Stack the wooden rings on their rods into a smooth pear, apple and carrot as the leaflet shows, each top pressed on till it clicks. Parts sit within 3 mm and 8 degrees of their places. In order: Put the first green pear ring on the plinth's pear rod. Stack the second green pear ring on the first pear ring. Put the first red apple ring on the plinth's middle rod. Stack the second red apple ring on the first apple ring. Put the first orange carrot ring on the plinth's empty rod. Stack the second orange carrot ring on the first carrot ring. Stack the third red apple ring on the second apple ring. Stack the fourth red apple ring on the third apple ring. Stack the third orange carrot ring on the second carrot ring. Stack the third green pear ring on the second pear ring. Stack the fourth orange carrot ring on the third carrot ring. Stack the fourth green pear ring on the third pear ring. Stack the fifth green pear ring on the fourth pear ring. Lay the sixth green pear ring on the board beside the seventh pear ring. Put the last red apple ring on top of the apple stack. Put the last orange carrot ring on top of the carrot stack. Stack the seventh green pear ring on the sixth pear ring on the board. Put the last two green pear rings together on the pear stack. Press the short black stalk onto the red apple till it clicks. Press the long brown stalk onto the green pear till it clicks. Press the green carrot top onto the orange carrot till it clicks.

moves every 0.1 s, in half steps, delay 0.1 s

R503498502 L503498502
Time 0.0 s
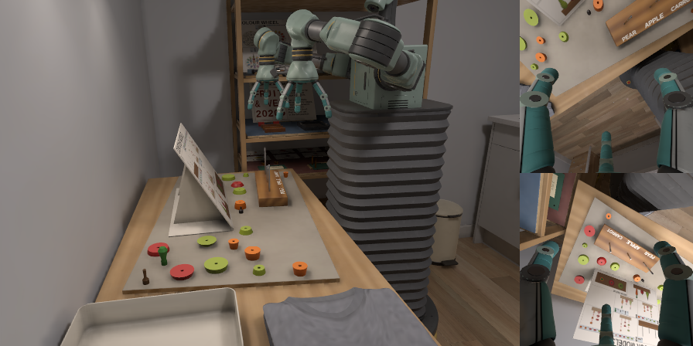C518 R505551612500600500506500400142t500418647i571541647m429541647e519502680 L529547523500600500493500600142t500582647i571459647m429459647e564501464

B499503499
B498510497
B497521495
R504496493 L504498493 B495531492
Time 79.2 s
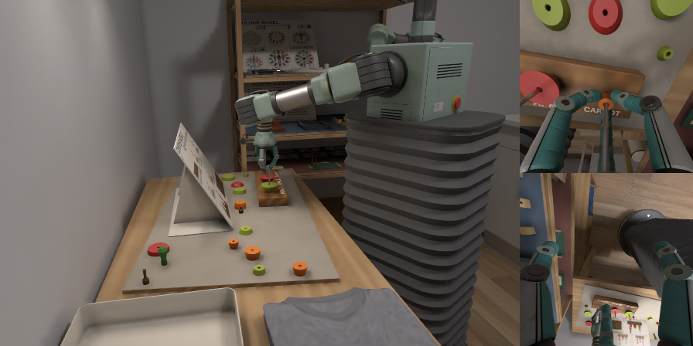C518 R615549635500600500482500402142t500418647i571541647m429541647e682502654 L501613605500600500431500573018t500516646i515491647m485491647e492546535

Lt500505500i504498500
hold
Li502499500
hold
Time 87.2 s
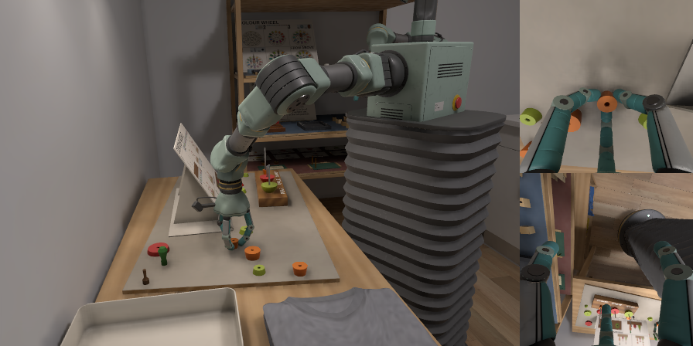C518 R615549635500600500482500402142t500418647i571541647m429541647e682501654 L478625471500600500432500573022t500520646i516491647m484491646e512519430

L503496499
L503492499
L503486499
L503480499
L503470499
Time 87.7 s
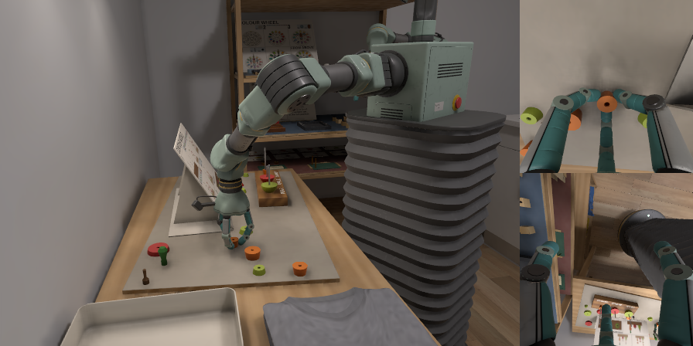C518 R615549635500600500482500402142t500418647i571541647m429541647e682501654 L478624471500600500432500573022t500520646i516491647m484491646e512519430

L503458499e518496485
L502442501e527494479
L503428502
L506406513
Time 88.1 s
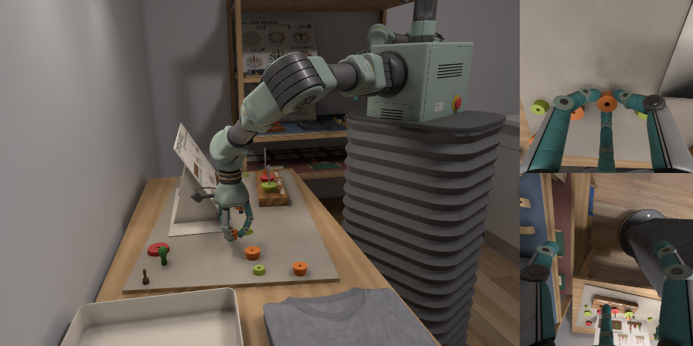C518 R615549635500600500482500402142t500418647i571541647m429541647e682502654 L478618471500600500431500573022t500520646i516491647m484491646e515518428

L508386529
L513380555
L518388579
L522406602
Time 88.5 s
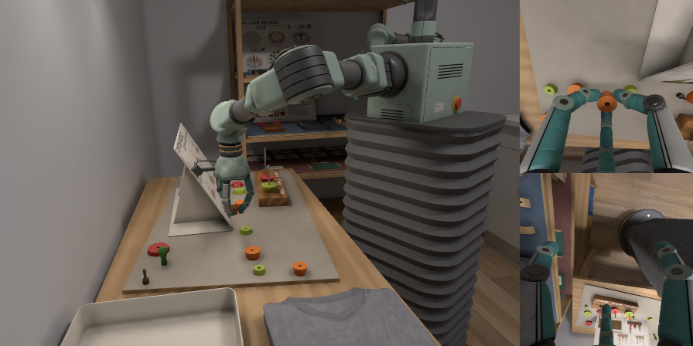C518 R615549634500600500482500402142t500418647i571541647m429541647e682502654 L479600476499600500431499573022t500520646i516491647m484491646e519515424

L526424619
L527440629
L530452633
L529462637
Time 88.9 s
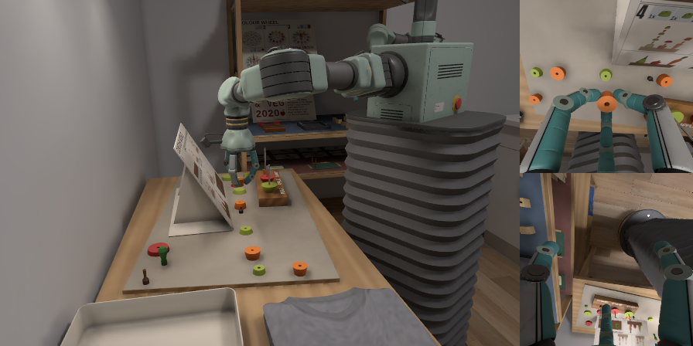C518 R615549635500600500482500402142t500418647i571541647m429541647e682502654 L483588496500600500432500573022t500520646i516491647m484491646e512515431

L531470638
L532476641
L532482641e414528630
L531486642
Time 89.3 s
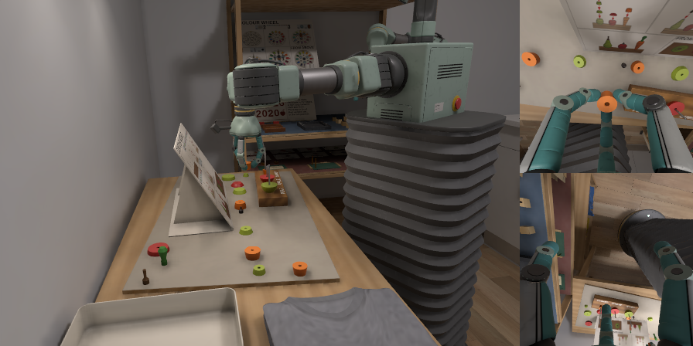C518 R615549635500600500482500402142t500418647i571541647m429541647e682502654 L487583519500600500432500573022t500520646i516491647m484491646e497520446

L529488641
L532492641
L532494641
L532496641
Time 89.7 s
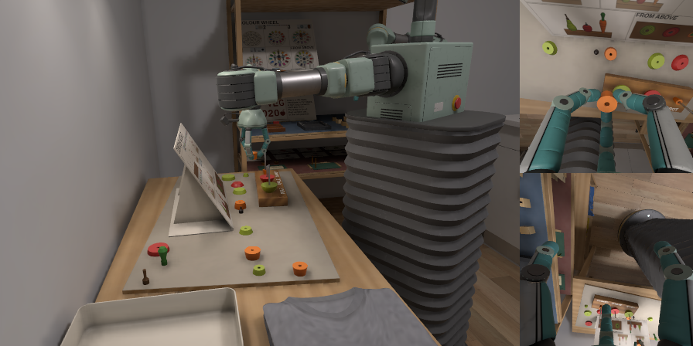C518 R615549635500600500482500402142t500418647i571541647m429541647e682501654 L492582542500600500431500573022t500520646i516491647m484491646e486524469

L531496642
L531498642
L532498641
L532498641
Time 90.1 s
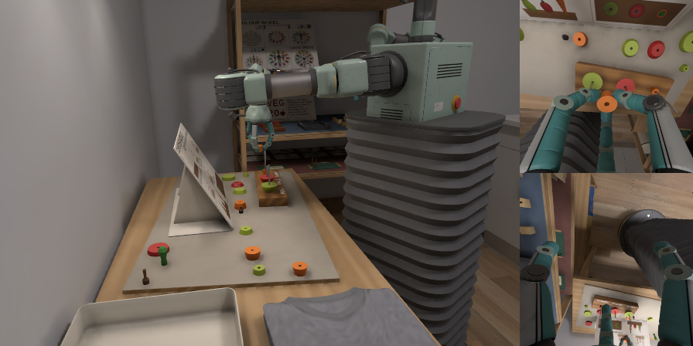C518 R615549635500600500482500402142t500418647i571541647m429541647e682501654 L496582566500600500431500573022t500520646i516491647m484491646e481527495

L530496640
L530496640
L529496637m505504497
L526498619
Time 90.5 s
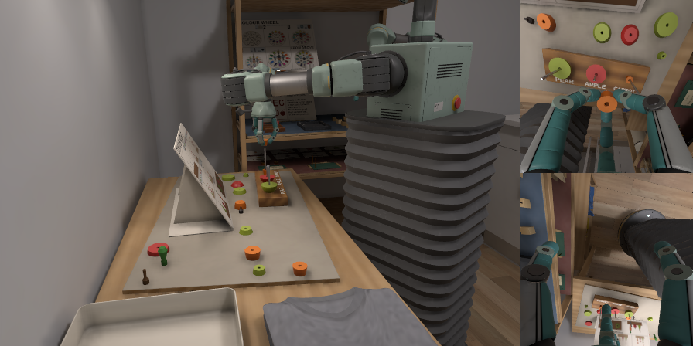C518 R615549635500600500482500402142t500418647i571541647m429541647e682501654 L501582590500600499431501573022t500520646i516491647m484491646e483527519

L522498595
L513498559
hold
hold
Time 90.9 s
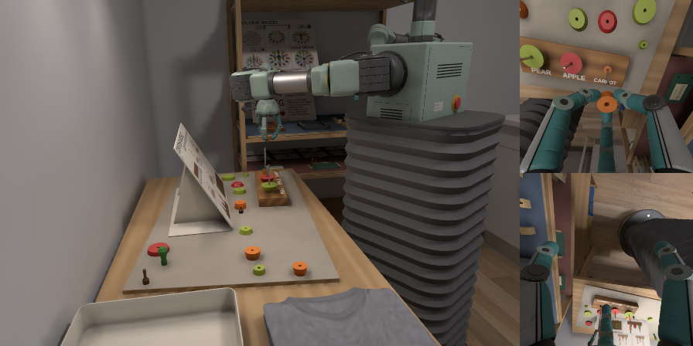C518 R616549635500600500482500402142t500418647i571541647m429541647e682501654 L504582605500600499432500573022t500520646i516491647m484491646e488527536

hold
hold
hold
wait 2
L500498496
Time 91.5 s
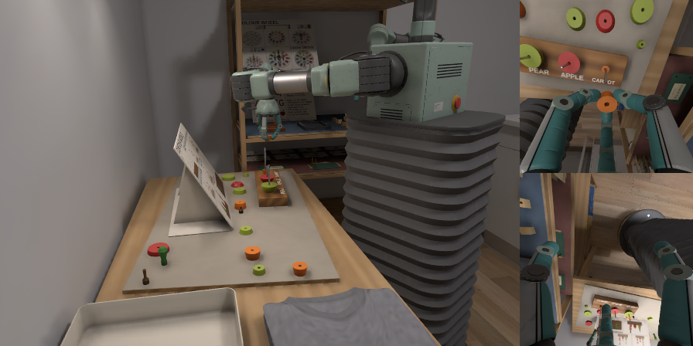C518 R615549635500600500482500402142t500418647i571541647m429541647e682501654 L504582606500600500432500573022t500520646i516491647m484491646e489527537

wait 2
L500498496
hold
Lt500494497i494504497m506503497
hold
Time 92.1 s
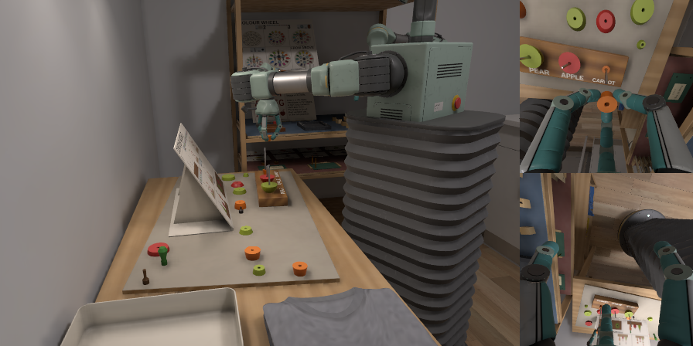C518 R615549635500600500482500402142t500418647i571541647m429541647e682501654 L504582606500600500432500573022t500520646i516491647m484491646e489527537

hold
hold
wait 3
L488514493
L477528491
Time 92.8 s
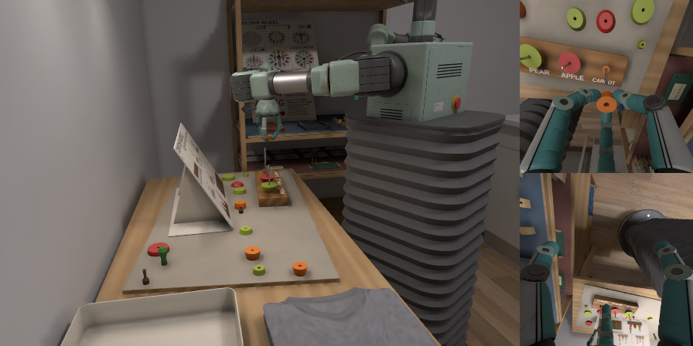C518 R615549635500600500482500402142t500418647i571541647m429541647e682501654 L504582605500600500432500573022t500519646i516491647m484491646e489527537

L476532490
L485524493
L494518494
L499514497
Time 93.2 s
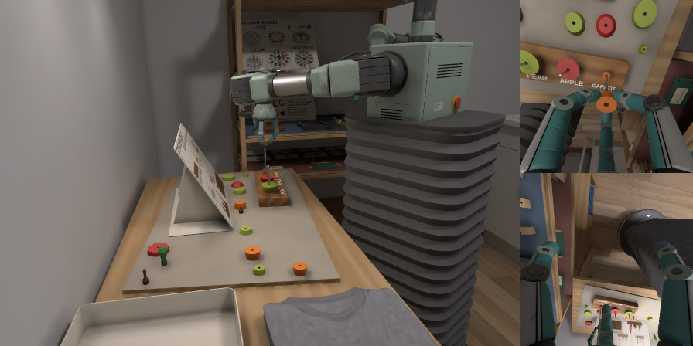C518 R615549635500600500482500402142t500418647i571541647m429541647e682501654 L501587605500600500432500573022t500519646i516491647m484491646e488529535

L501516498
L501520498
L502538497
L500558496
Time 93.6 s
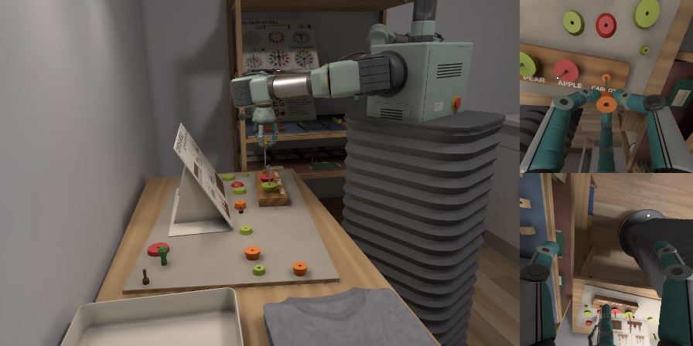C518 R616549635500600500482500402142t500418647i571541647m429541647e682501654 L501590605500600500432500573022t500519646i516491647m484491646e488531535

L499572497
L499576497
L501576498
L501574498
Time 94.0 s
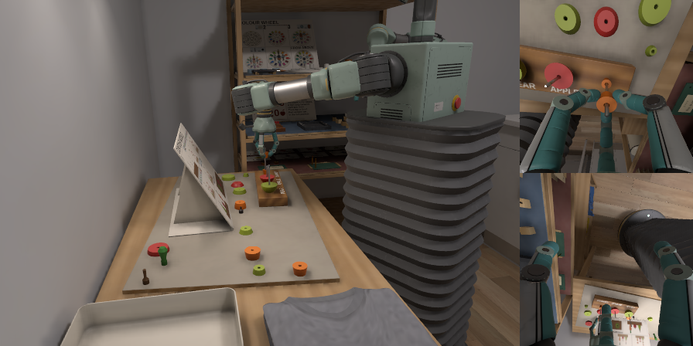C518 R615549635500600500482500402142t500418647i571541647m429541647e682501654 L501600605500600500432500573022t500519646i516491647m484490646e490538535

L501556498
L499532497t500497499i495504498m505503499
L500512496t500499499i498501499m502501499
Lt500501500i501500500m499500500
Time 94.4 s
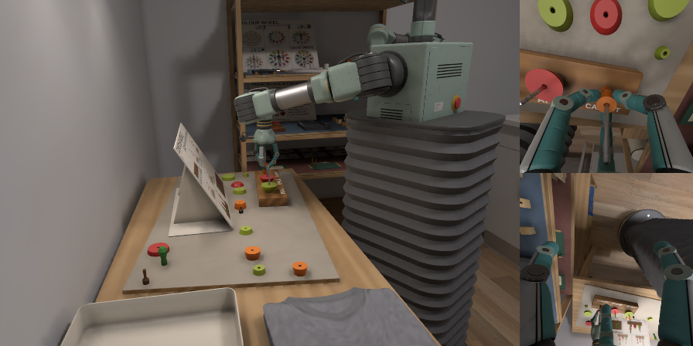C518 R615549635500600500482500402142t500418647i571541647m429541647e682501654 L501611605500600500431500573022t500519646i516491647m483490646e491544535

Lt500502500i502499500m498499500
Lt500503500i503498500m497498500
L501498498t500504500i504498500m497498500
Lt500503500i504498500m497498500
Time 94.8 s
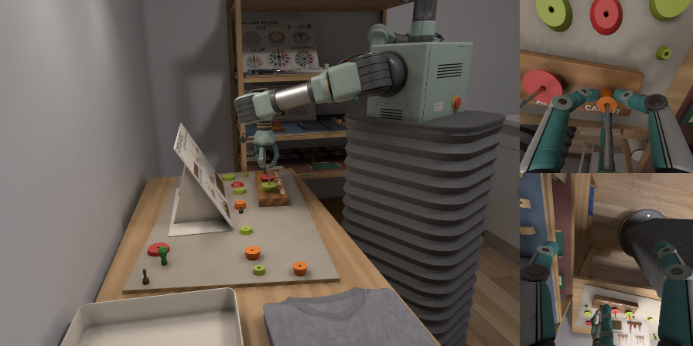C518 R615549635500600500482500402142t500418647i571541647m429541647e682501654 L501611604500600500432500573026t500522646i517490647m481489647e491544535

Li504498500
Lt500501501m498499500
Lt500501501
hold
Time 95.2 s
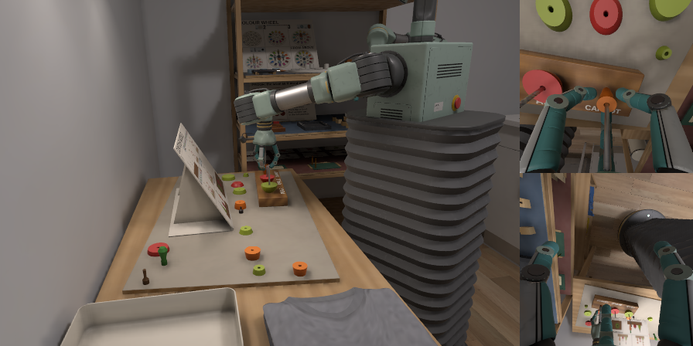C518 R615549635500600500482500402142t500418647i571541647m429541647e682501654 L501611604500600500431500573034t500525646i522487647m478488647e491544535

Lt500501500
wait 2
L499490497
L499478497
L499456497
L501434498
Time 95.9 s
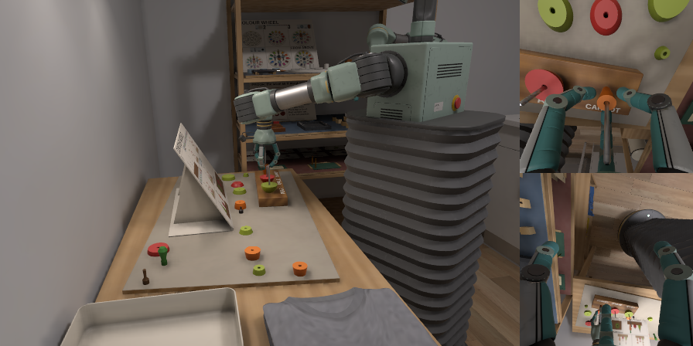C518 R615549635500600500482500402142t500418647i571541647m429541647e682501654 L501610604500600500431500573036t500526646i522487647m478487647e491543535

L501420498
L502414497
L502412497
L502412492t500504500i504498500m496498500
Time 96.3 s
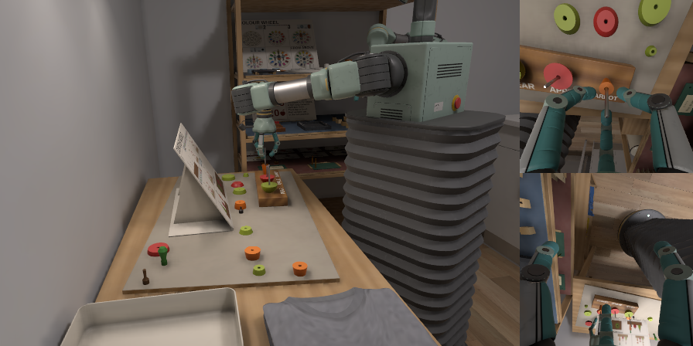C518 R615549635500600500482500402142t500418647i571541647m429541647e682501654 L501597605500600500432500573036t500526646i522487647m478487647e489537535

L512410472t500512500i511494500m489493500
L525414447500502500500t500515500i513492500m486492500
L541434417
L550460395498504499500
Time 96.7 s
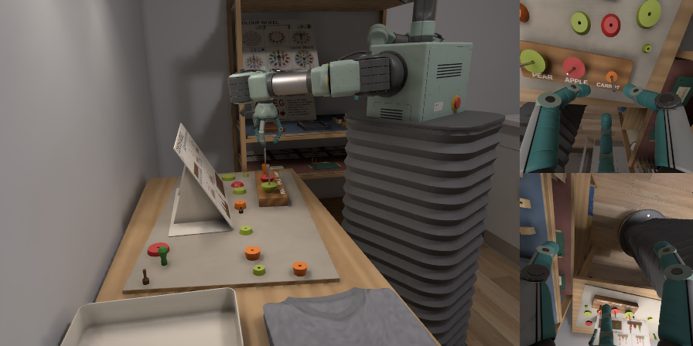C518 R615549635500600500482500402142t500418647i571541647m429541647e682501654 L503583600499600500432499573059t500538647i532481647m468481647e487528532

L554492383498504499500e478512421
L553516385498504499500e482528421
L543538409
L530548439
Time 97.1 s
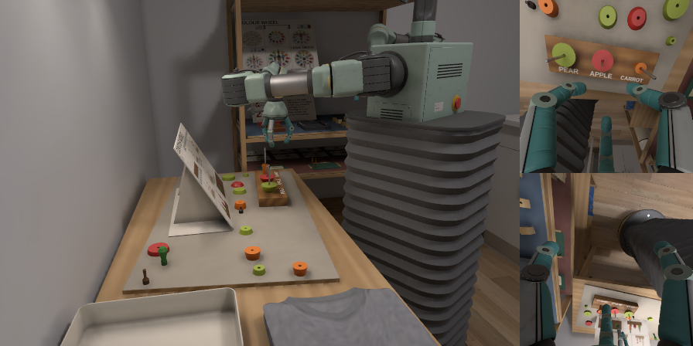C518 R616549635500600500482500402142t500418647i571541647m429541647e682502654 L512582582499600500434499575068t500542647i536479647m464479647e483528519

L517538468
hold
L505506496500502500500
hold
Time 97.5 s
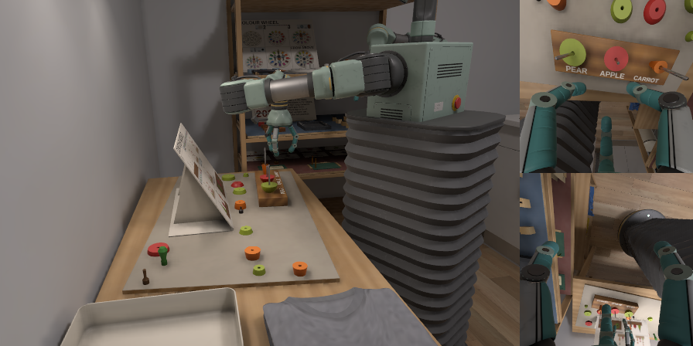C518 R615549635500600500482500402142t500418647i571541647m429541647e682501654 L515588576500600500434500575068t500542647i536479647m463479647e483532514

hold
hold
B502500495
B508499481
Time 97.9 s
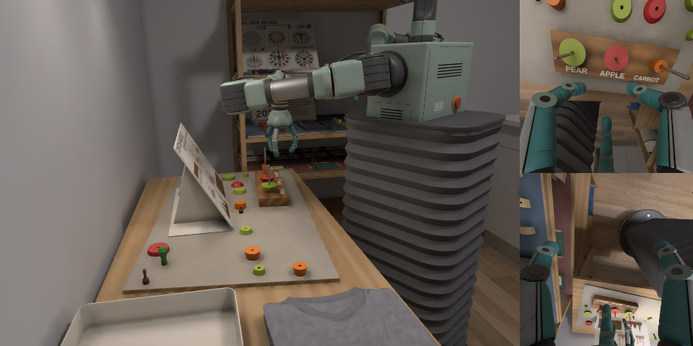C518 R615549635500600500482500402142t500418647i571541647m429541647e682501654 L515588576500600500434500575068t500542647i536479647m463479647e483532514

B516497463
B522496451
L500500507 B523496450
B519496458
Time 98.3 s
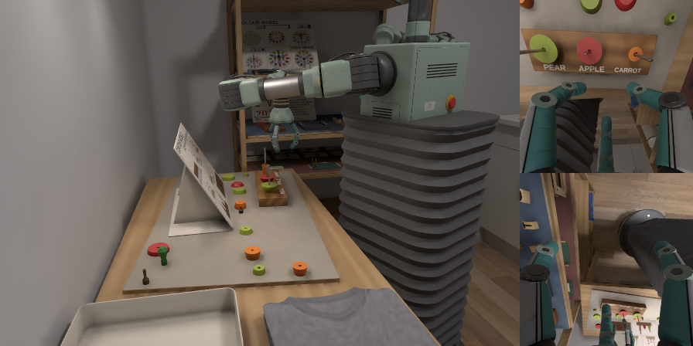C518 R624549641500600500470500404142t500418647i571541647m429541647e691501653 L517588594500600500443500582068t500542647i536479647m463479647e479533533

B511498474
B506500486
B508500481
B514500464
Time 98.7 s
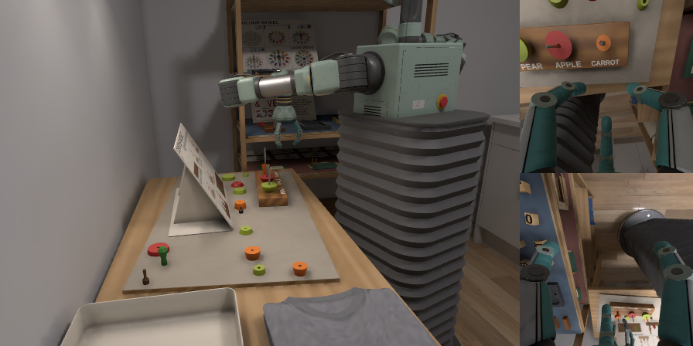C518 R631549645500600500463500407142t500418647i571541647m429541647e699501651 L521588606499600500450500586068t500542647i536479647m463479647e477532550

B520500451
B522500449
B520500457
B512500472
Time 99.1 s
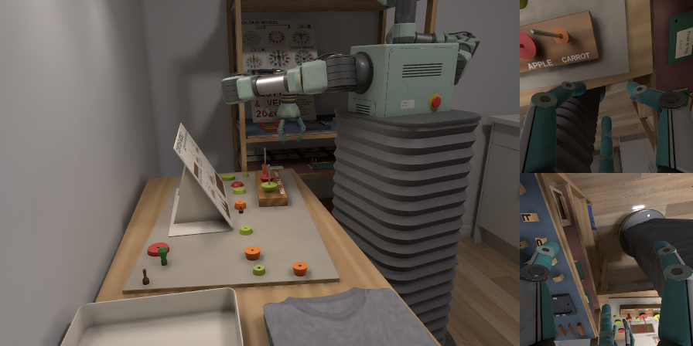C518 R641549650500600500451500413142t500418647i571541647m429541647e709502646 L527589627500600500462500593068t500542647i536479647m463479647e477533574

hold
hold
hold
hold
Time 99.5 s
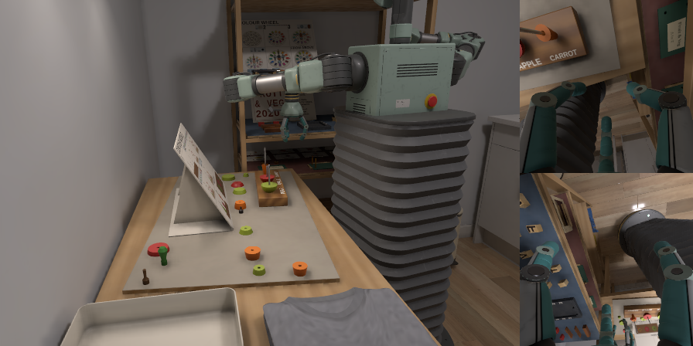C518 R645548649500600501448500415142t500418647i571541647m429541647e714501643 L530588630499600500465500594068t500542647i536479647m463479647e477532583

hold
hold
hold
hold
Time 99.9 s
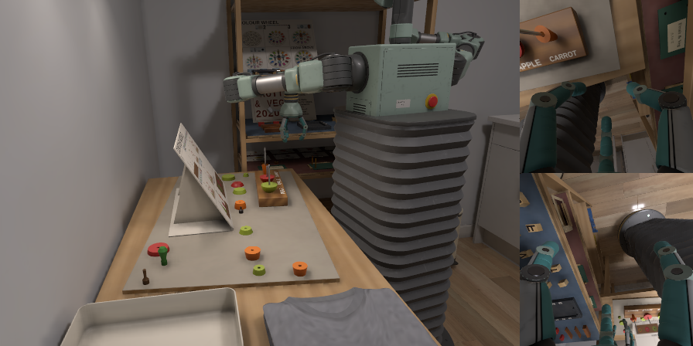C518 R644549650500600500448500415142t500418647i571541647m429541647e713501644 L529589631500600500465500594068t500542647i536479647m463479647e477533583

hold
hold
hold
hold
